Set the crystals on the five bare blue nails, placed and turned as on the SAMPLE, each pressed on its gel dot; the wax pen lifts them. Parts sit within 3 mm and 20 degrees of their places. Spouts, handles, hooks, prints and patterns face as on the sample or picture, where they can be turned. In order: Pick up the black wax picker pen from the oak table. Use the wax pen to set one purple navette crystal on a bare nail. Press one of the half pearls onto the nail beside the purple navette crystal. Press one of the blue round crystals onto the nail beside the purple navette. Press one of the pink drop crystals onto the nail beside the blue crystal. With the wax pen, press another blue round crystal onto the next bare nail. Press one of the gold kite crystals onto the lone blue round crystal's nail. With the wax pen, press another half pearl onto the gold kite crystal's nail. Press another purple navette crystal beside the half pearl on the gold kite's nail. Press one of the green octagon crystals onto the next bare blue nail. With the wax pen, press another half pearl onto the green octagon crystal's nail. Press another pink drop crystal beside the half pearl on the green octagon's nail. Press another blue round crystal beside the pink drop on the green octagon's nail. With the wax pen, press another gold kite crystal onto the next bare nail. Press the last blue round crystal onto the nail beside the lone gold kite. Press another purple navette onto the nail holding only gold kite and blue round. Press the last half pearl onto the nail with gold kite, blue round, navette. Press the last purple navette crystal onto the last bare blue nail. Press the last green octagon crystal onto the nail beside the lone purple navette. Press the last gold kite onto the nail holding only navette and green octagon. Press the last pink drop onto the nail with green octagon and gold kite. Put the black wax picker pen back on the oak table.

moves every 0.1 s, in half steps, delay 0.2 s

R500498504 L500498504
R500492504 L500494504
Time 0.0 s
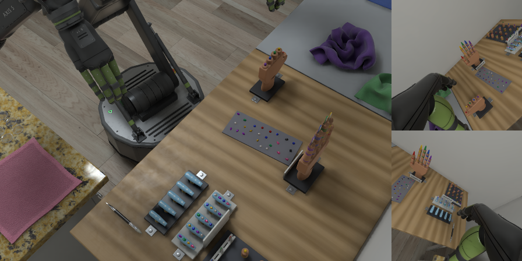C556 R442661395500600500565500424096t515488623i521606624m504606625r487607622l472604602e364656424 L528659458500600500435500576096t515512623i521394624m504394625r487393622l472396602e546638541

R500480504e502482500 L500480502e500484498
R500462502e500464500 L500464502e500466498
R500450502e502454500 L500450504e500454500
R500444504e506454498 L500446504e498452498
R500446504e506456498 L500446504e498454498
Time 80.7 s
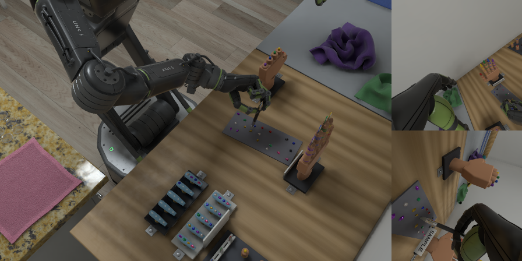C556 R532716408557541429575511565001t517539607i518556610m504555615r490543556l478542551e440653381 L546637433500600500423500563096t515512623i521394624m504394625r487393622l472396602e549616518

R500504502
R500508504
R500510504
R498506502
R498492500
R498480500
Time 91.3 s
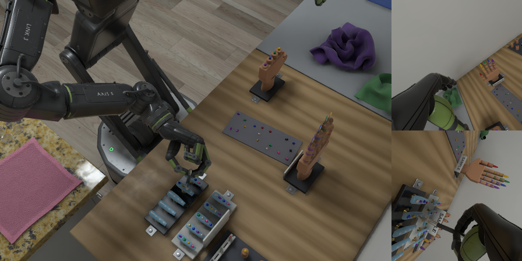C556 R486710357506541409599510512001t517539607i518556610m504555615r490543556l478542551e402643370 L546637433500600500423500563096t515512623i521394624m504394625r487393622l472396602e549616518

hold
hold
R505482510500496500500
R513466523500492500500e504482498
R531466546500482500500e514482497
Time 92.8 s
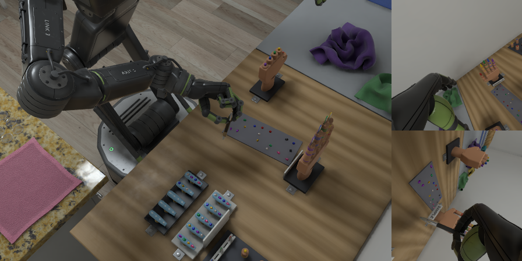C556 R513705395553541426578510561001t517539607i518556610m504555615r490543556l478542551e419642371 L546637433500600500423500563096t515512623i521394624m504394625r487393622l472396602e549616518

R531528550500474500500
R518536533502478500500
R509538520502482500500
R503530510500488500500
R500522504500492500500
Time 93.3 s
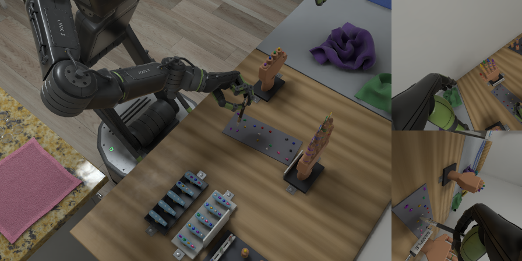C556 R523713410570542442560510579001t517539607i518556610m504555615r490543556l478542551e428648375 L546637433500600500423500564096t515512623i521394624m504394625r487393622l472396602e549616518

R498510502
R498502502500498500500
hold
hold
hold
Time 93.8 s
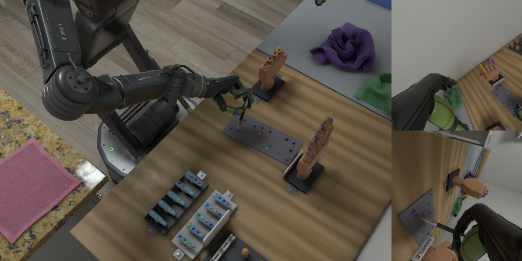C556 R523716410572541444557510582001t517539607i518556610m504555615r490543556l478542551e428650375 L546637433500600500423500564096t515512623i521394624m504394625r487393622l472396602e549616518

hold
R498498500
hold
R498498500
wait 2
R496502500
R496504500
R498506502
R500504502
R498492502
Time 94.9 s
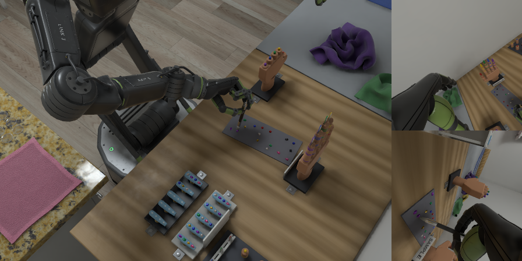C556 R523717410572542444557510581001t517539607i518556610m504555615r490543556l478542551e427651375 L546637433500600500423500564096t515512623i521394624m504394625r487393622l472396602e549616518

R498480502
R498482502
hold
R498496500
hold
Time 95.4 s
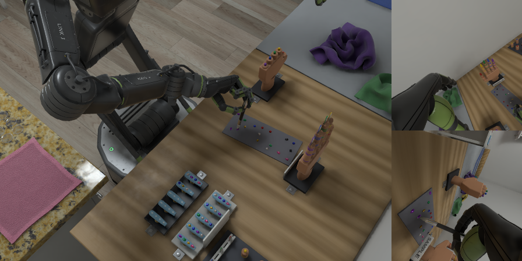C556 R523715410572541444557510582001t517539607i518556610m504555615r490543556l478542551e427650375 L546637433500600500423500564096t515512623i521394624m504394625r487393622l472396602e549616518

R500494502
R498478498500506498500e508484500
R496460492500514498500
R491456484500526500500
R485460475500534500500
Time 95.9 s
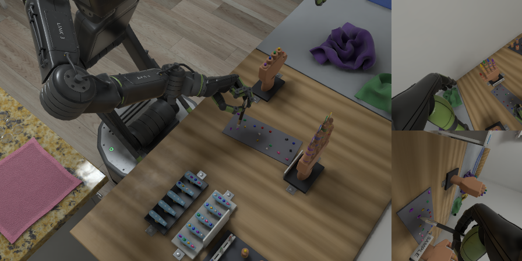C556 R522713410571541443558510581001t517539607i518556610m504555615r490543556l478542551e428648375 L546637433500600500423500564096t515512623i521394624m504394625r487393622l472396602e549616518

R480470465500536500500
R476480459500538500500
R474490457500538500500e504502502
R472496455500538500500e506500502
R474498455498536500500e504506502
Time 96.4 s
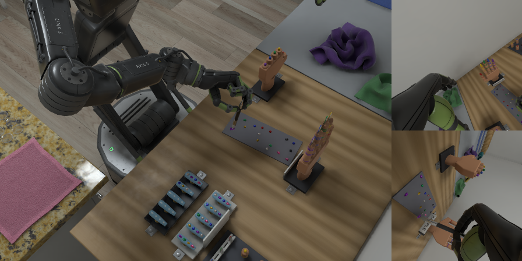C556 R518705401552542425579510560001t517539607i518556610m504555615r490543556l478542551e428644374 L546637433500600500423500564096t515512623i521394624m504394625r487393622l472396602e549616518

R474498455498536500500e502514504
R472498455500538500500e502514504
R472498455500538500500e504506502
R472498457500536500500
R472498455498536500500
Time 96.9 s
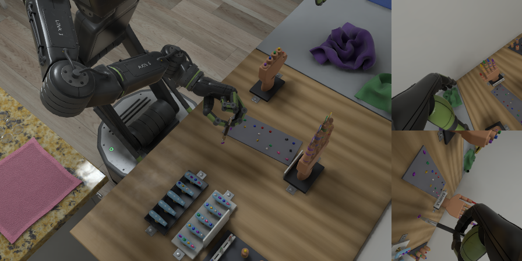C556 R508705386520542411596510526001t517539607i518556610m504555615r490543556l478542551e428646375 L546637433500600500423500564096t515512623i521394624m504394625r487393622l472396602e549616518

R472498455498538500500
R472498455500538500500
R472498455500538500500
R472498455500536500500e504502502
R472498455500536500500e504502502
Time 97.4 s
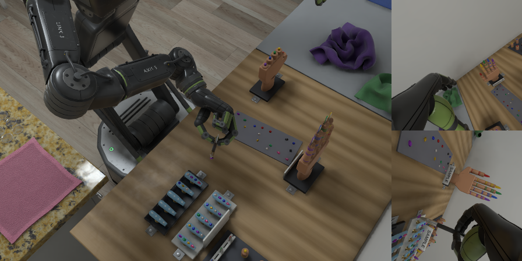C556 R501705375491541409599510495001t517539607i518556610m504555615r490543556l478542551e429649375 L546637433500600500423500563096t515512623i521394624m504394625r487393622l472396602e549616518

R472498455500536500500e506504504
R470500456500536500500
R472500457498536500500
R474504459498534500500
R476506467500530500500
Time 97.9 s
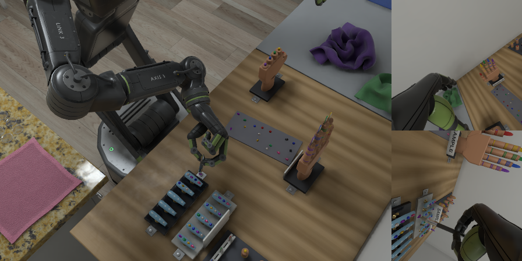C556 R491705361458542419590510458001t517539607i518556610m504555615r490543556l478542551e429650376 L546637433500600500423500564096t515512623i521394624m504394625r487393622l472396602e549616518

R481510475500524500500
R485512481500518500500
R491512488500514500500
R496510496500510500500
hold
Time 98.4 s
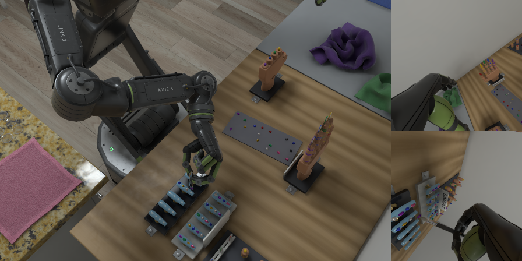C556 R486708354441542431579510439001t517539607i518556610m504555615r490543556l478542551e430653377 L546637433500600500423500563096t515512623i521394624m504394625r487393622l472396602e549616518

hold
hold
R498502500
R498506498
R498508498
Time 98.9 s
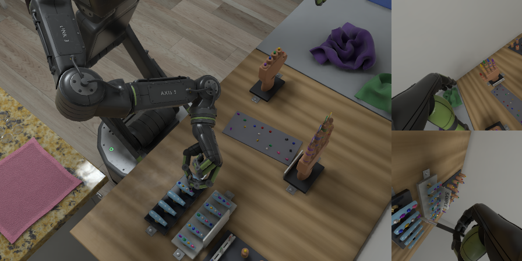C556 R485710354438542433576510436001t517539607i518556610m504555615r490543556l478542551e431654378 L546637433500600500423500563096t515512623i521394624m504394625r487393622l472396602e549616518

R498506500
hold
hold
R509482512500498500500
R525466521500492500500e518480501
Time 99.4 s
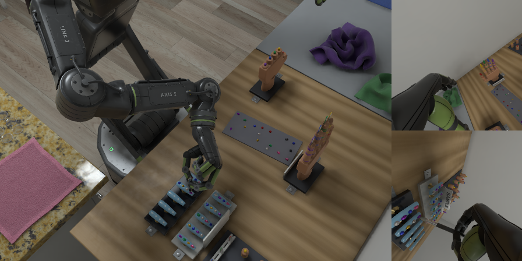C556 R485711353438542433576510436001t517539607i518556610m504555615r490543556l478542551e431655378 L546637433500600500423500563096t515512623i521394624m504394625r487393622l472396602e549616518

R550464537500482500500e534480508
R571478554500472500500e545490518
R584488564500466500500
R586494563500466500500
R583498562500466500500
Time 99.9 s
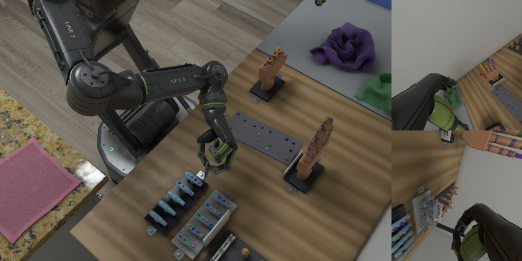C556 R498705362449542424585510449001t517539607i518556610m504555615r490543556l478542551e437652379 L546637433500600500423500564096t515512623i521394624m504394625r487393622l472396602e549616518

R581498562500466500500e546502530
R581498562500466500500e548496531
R581498562500468498500e546496534
R581498562500468498500
R577500558500468500500
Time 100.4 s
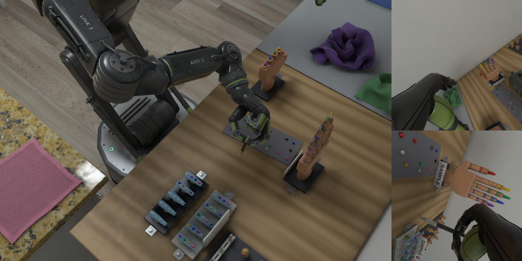C556 R525705380478541412598511481001t517539607i518556610m504555615r490543556l478542551e453652389 L546637433500600500423500563096t515512623i521394624m504394625r487393622l472396602e549616518

R569512552500468500500
R556522543500472498500
R536534530502478498500
R519542517502482500500e505516512
R506536508500486500500
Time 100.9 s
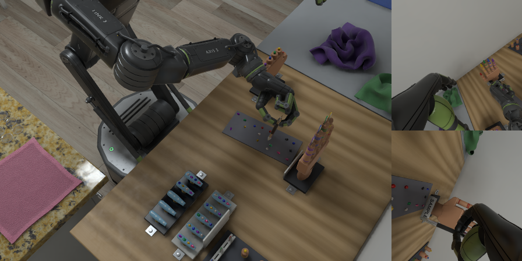C556 R543710393502541409599510506001t517539607i518556610m504555615r490543556l478542551e460655397 L546637434500600500423500564096t515512623i521394624m504394625r487393622l472396602e549616518

R500524504500490500500
R496512500500494500500
hold
R498498500
hold
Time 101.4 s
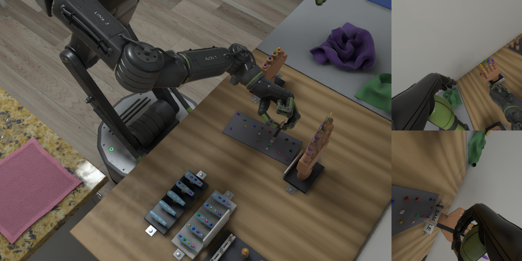C556 R545716394509541409598511514001t517539607i518556610m504555615r490543556l478542551e459657398 L546637433500600500423500563096t515512623i521394624m504394625r487393622l472396602e549616518

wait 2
R498502498
R498506498
R498510500
R498506500
R496490500
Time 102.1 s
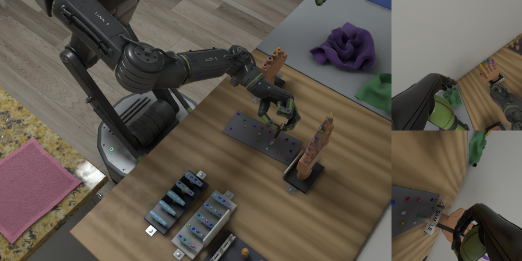C556 R545718394509541409598511514001t517539607i518556610m504555615r490543556l478542551e459658398 L546637433500600500423500563096t515512623i521394624m504394625r487393622l472396602e549616518

R496480500
R498480498
hold
hold
hold
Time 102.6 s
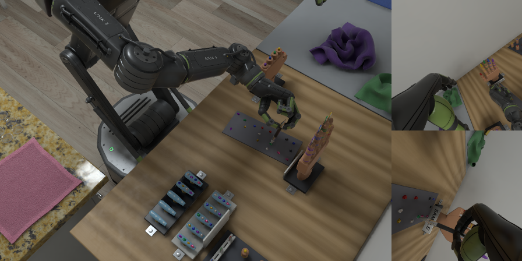C556 R545715393509541409598511514001t517539607i518556610m504555615r490543556l478542551e459657397 L546637433500600500423500564096t515512623i521394624m504394625r487393622l472396602e549616518

R488468497500498498500
R473442487500496498500e476460461
R446444471500494500500e453456442
R420464456500492500500e428464432
R403482447500492500500e410474431
R399492445500492500500e405478439
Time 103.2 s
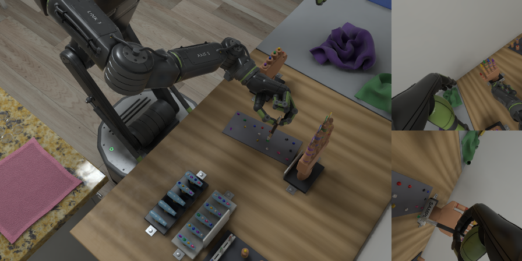C556 R539707391512541409598510517001t517539607i518556610m504555615r490543556l478542551e454651390 L546637434500600500423500564096t515512623i521394624m504394625r487393622l472396602e549616518

R399500447500490500500e397482447
R403500447500490500500e396482458
R401498447500492500500
R401498447500492500500
R401498447500490502500
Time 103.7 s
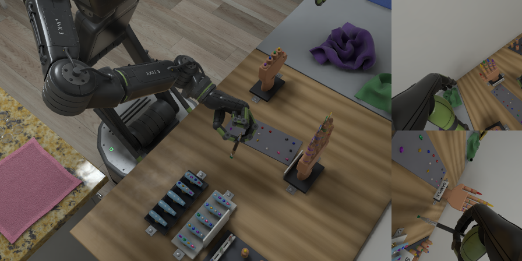C556 R511705375521541411596510527001t517539607i518556610m504555615r490543556l478542551e420643372 L546637433500600500423500564096t515512623i521394624m504394625r487393622l472396602e549616518

R403500447498490502500e380478495
R411500453498492500500e392480504
R420502458500494500500
R434506468500494500500
R449512475e437510517
